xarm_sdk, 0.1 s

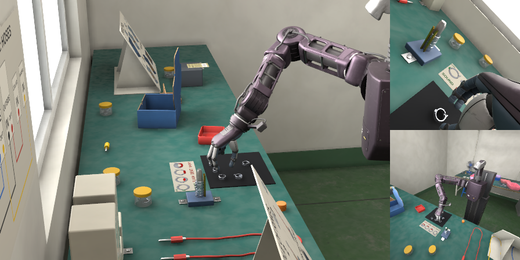R 499 -88 45, 0 1 -100, 92 40 0, 30, tips 12 18 104, 20 61 105, 5 60 105, -9 34 56, -18 33 50. Base. Camera 332 1583 819, 14 -92 -37, -99 -14 -2
arm.set_servo_cartesian([498.7, -88.2, 44.9, 179.9, -0.5, 113.8])
arm.set_gripper_position(320)
arm.move_thumb(12.5, 17.7, 104.3)
arm.move_index(20.0, 60.8, 105.3)
arm.move_middle(5.1, 60.4, 105.4)
arm.move_ring(-8.5, 34.1, 55.5)
arm.move_little(-18.4, 33.0, 49.6)
base.move(0.0, 0.0, 0.0)

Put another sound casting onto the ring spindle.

arm.set_servo_cartesian([499.0, -88.9, 39.1, 179.7, -0.2, 115.2])
arm.move_thumb(12.6, 17.6, 104.3)
arm.move_little(-18.0, 33.5, 49.3)
base.move(-0.1, 0.0, 0.0)
